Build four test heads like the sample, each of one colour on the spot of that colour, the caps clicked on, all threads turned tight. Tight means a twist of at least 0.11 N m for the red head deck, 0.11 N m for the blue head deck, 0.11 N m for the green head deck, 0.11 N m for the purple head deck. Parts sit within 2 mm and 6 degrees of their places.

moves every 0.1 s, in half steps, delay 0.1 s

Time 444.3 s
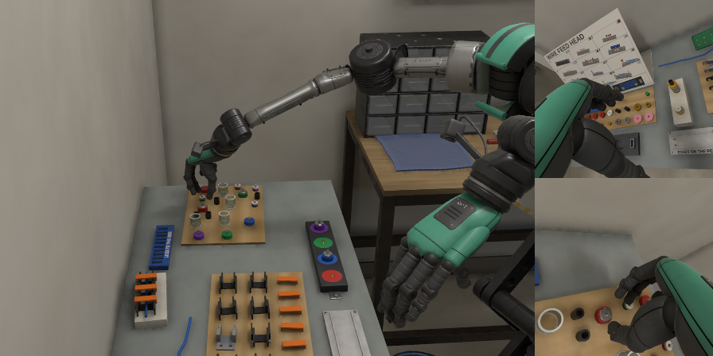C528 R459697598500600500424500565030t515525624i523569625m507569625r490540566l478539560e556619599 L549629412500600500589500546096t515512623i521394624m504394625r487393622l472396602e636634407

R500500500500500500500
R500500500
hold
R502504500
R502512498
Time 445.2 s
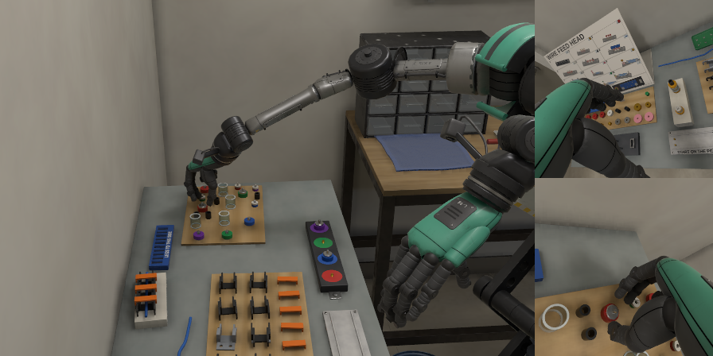C528 R459701598500600501424500564030t515525624i523569625m507569625r490540566l478539560e556620598 L549629412500600500589500546096t515512623i521394624m504394625r487393622l472396602e636634407

R500520502498500500500
R500514500
R500506500500500500500
R500502498
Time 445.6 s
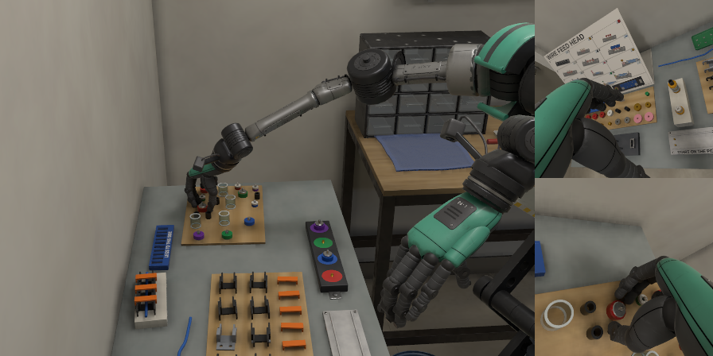C528 R459705598500600500424500565030t515525624i523569625m507569625r490540566l478539560e555623596 L549629412500600500589500546096t515512623i521394624m504394625r487393622l472396602e636634407

hold
hold
Rt500504500i500495500m500496500
hold
Rt500504500i500494499m500496500
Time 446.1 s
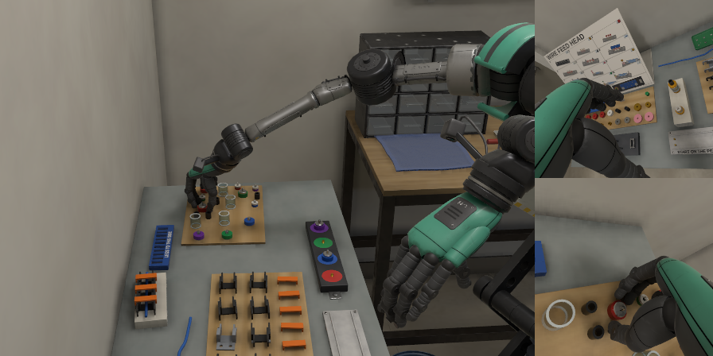C528 R459705598500600500424500564026t515526624i523567626m507567625r490540566l478539560e555623596 L549629412500600500589500546096t515512623i521394624m504394625r487393622l472396602e636634407

Rt500504500i500494499m500496500
Rt500501500i500499500m500496500
Rt501499500m500496500
Rt501503499i500498499m500499499
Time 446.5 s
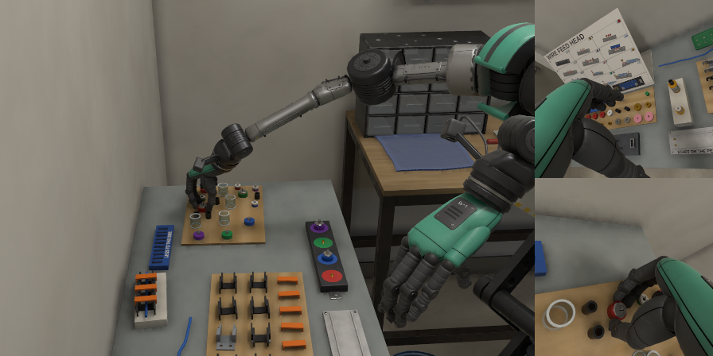C528 R459705598500600500424500565021t515528624i524564626m507563625r490540566l478539560e555623596 L550629412500600500589500546096t515512623i521394624m504394625r487393622l472396602e636634407

Rt501510497i499494498m500497498r500500498l501500498
Rt501517496i499492498m499495498r500500497
Rt501518495i499492498m499494498r500500497l501501497
R500490500t501516496r500500497
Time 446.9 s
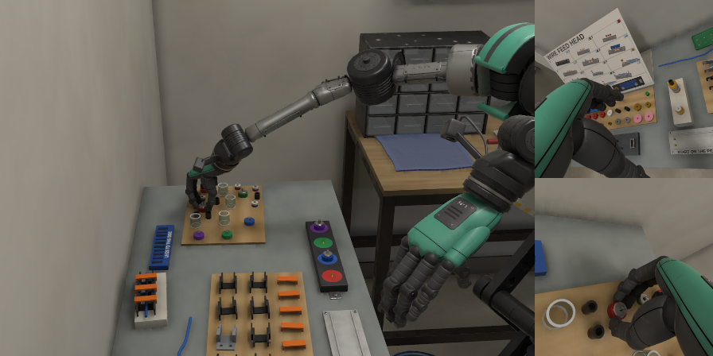C528 R459705598500600500424500564018t515530624i524563625m506562625r490540564l479539558e555623596 L549629412500600500589500546096t515512623i521394624m504394625r487393622l472396602e636634407

R500472502i498490497m500493497r500500497l501500498
R506452496500494500500r500500497l500500498
R515436485500484500500r500500497l500500498
R536436466500472500500
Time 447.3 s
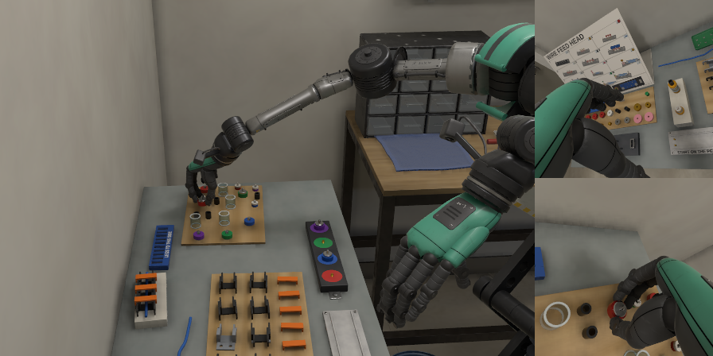C528 R459699597500600500422500562017t514530624i524563625m506562624r490540560l479540555e556620599 L549629412500600500589500546096t515512623i521394624m504394625r487393622l472396602e636634407

R559452443500460500500t502516495m500494498r500501497l500501498
R576474426500450500500
R582486418500446500500
R584492418500446498500r500501499l500501498
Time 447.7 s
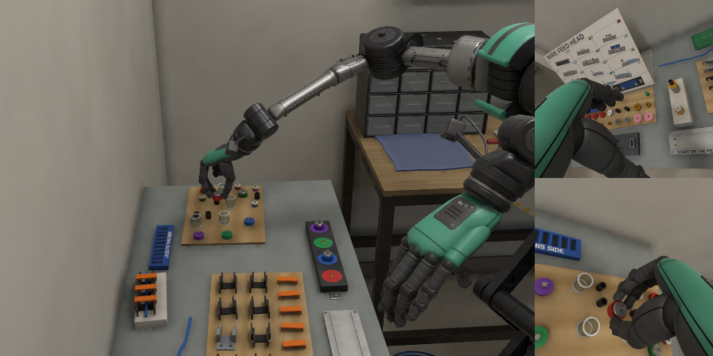C528 R471691585499600501407499538017t514530624i524563625m506562625r490541558l478541553e565614612 L549629412500600500589500546096t515512623i521394624m504394625r487393622l472396602e636634407

R584496418498448498500
R586500418498448498500
R586502418500446498500r499501499
R584502418500446500500
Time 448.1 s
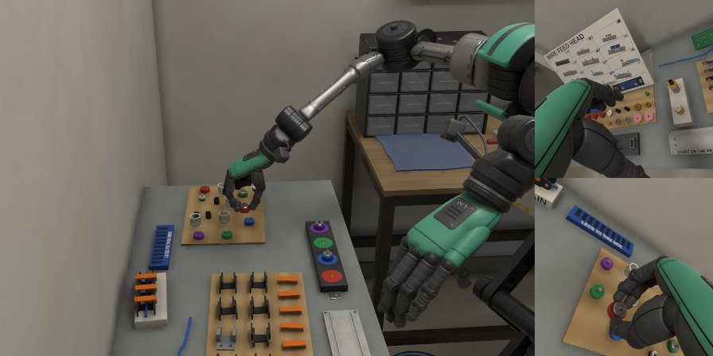C528 R488690569500600500400500503017t514530624i524563625m506562625r490542557l478542551e573613621 L549629412500600500589500546096t515512623i521394624m504394625r487393622l472396602e636634407

R584502418500446500500
R584502418498446498500
R584502418500446498500
R584502418500448498500
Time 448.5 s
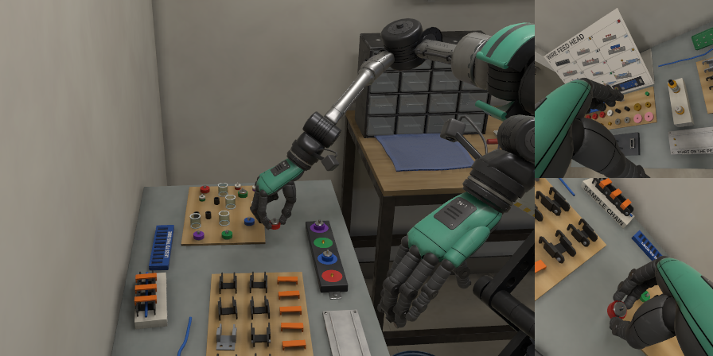C528 R504690553499600500406500466017t514530624i524563625m506562625r489542556l478542551e577613624 L549629412500600500589500546096t515512623i521394624m504394625r487393622l472396602e636634407

R584502418500448498500
R582506418498448498500
R582510420500446500500e479498485
R574520428500452500500
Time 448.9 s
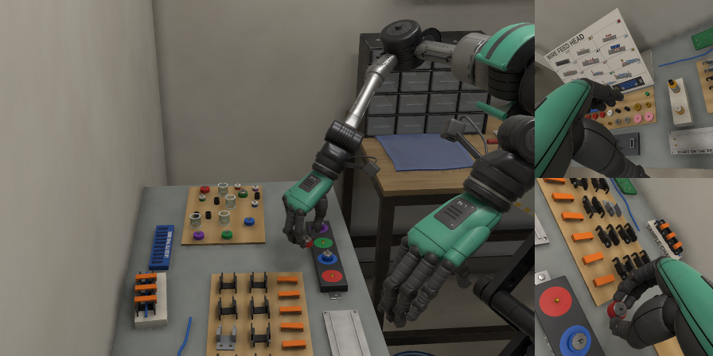C528 R521691536500600500424500435017t514531624i524563625m506562625r489542556l478542551e576613623 L549629412500600500589500546096t515512623i521394624m504394625r487393622l472396602e636634407

R555528443500460500500
R536536466500474498500
R515534485
R506524498
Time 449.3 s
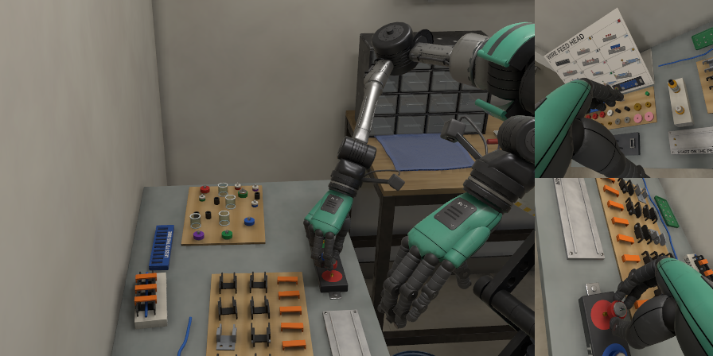C528 R531697526500600501442500418017t514531624i524563625m506562625r489542556l478542551e571614619 L549629412500600500589500546096t515512623i521394624m504394625r487393622l472396602e636633407

R502512502498500500500
hold
hold
hold
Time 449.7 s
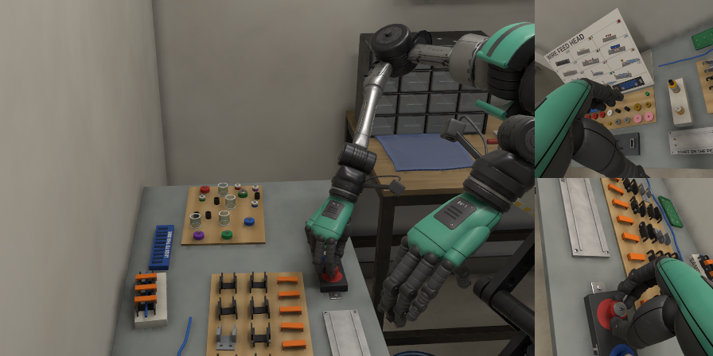C528 R532699526500600500443500418017t514531624i524563625m506562625r489542556l478542551e571615619 L549629412500600500589500546096t515512623i521394624m504394625r487393622l472396602e636633407

hold
hold
R498498500
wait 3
R502502500
R504504500
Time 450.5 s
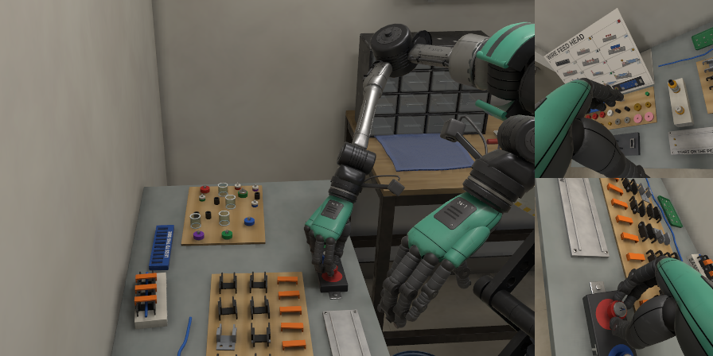C528 R531699526500600500442500418017t514531624i524563625m506562625r489542556l478542551e571615619 L549629412500600500589500546096t515512623i521394624m504394625r487393622l472396602e636633407

R504506502
R502504500
R500506500
R500508500
